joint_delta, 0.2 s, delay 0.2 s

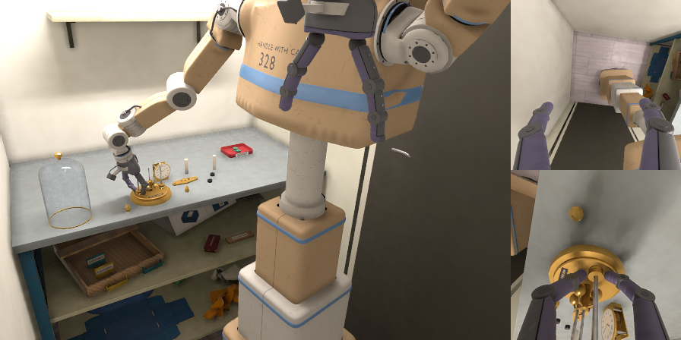R joints 15 31 20 35 -28 -71 66, 223 -586 838, -28 -9 -96, 31 -95 0, 25, tips 0 -22 146, 0 20 146. L joints 150 37 -123 109 -84 45 -120, 332 307 1368, 0 0 -100, 0 -100 0, 126, tips 0 75 146, 0 -74 147. Torso joints 731. Base. Camera 705 601 1507, -60 -68 -43, -76 65 4

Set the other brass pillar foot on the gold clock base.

R484496522544473470518508t500497500i500504500 B500500500
